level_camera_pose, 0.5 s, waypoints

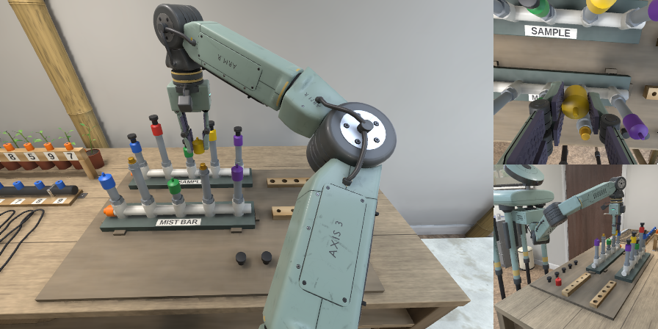R -125 257 460, 0 100 1, 100 0 9, 27. Base. Head 0 35. Camera 486, 0 58 82, 100 0 0
R469564365500600501600500509027 B500500500 E500500

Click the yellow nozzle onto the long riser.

R474562350501600500600499502016 E501499
